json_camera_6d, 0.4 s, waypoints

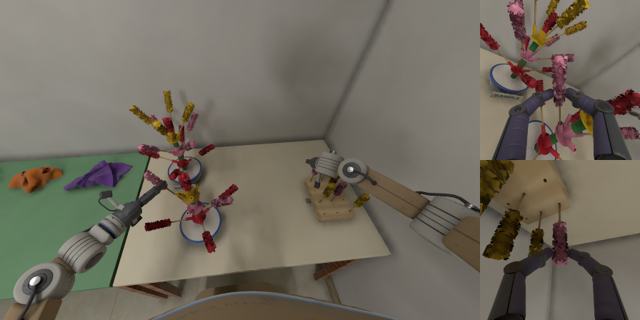R 334 22 781, 27 3 96, -91 -31 26, 23, tips 0 -20 146, 0 19 147. L -256 82 586, 44 -55 71, 68 -31 -67, 14, tips 0 15 145, 0 -16 146. Base. Head -6 49. Camera 764, 0 -66 -75
{"right": {"position": [0.334, 0.022, 0.781], "rotation": [-0.305, 0.951, 0.056, -0.914, -0.309, 0.264], "gripper": 0.023, "thumb": [0.000, -0.020, 0.146], "index": [0.000, 0.019, 0.147]}, "left": {"position": [-0.256, 0.082, 0.586], "rotation": [-0.584, -0.775, -0.241, 0.681, -0.306, -0.666], "gripper": 0.014, "thumb": [0.000, 0.015, 0.145], "index": [0.000, -0.016, 0.146]}, "base": [0.000, 0.000, 0.000], "head": [-0.100, 0.849]}

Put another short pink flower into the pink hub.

{"right": {"position": [0.334, 0.014, 0.772], "rotation": [-0.299, 0.952, 0.058, -0.914, -0.303, 0.269], "gripper": 0.005, "thumb": [0.000, -0.012, 0.143], "index": [0.000, 0.006, 0.142]}, "left": {"position": [-0.248, 0.090, 0.593], "rotation": [-0.584, -0.776, -0.241, 0.681, -0.306, -0.665], "gripper": 0.001, "thumb": [0.000, 0.008, 0.142], "index": [0.000, -0.005, 0.142]}, "base": [0.000, 0.000, 0.001], "head": [-0.102, 0.850]}
